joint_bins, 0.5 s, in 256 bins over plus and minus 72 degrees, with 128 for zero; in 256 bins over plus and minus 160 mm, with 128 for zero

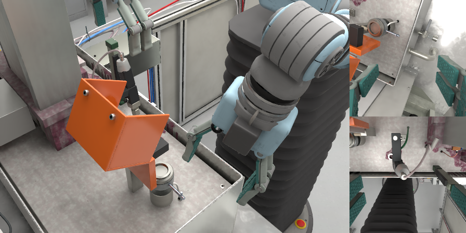R joints 104 -12 11 3 -115 13, 534 -100 271, 0 0 -100, 0 -100 0, 120. L joints 93 7 21 14 -106 17, 593 221 219, 15 -23 -96, -31 91 -26, 85. Torso joints 464. Camera 850 417 626, -48 -55 -69, -75 66 0

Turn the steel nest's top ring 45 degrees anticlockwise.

128 128 128 128 128 128 255 116 133 137 150 136 159 139 128
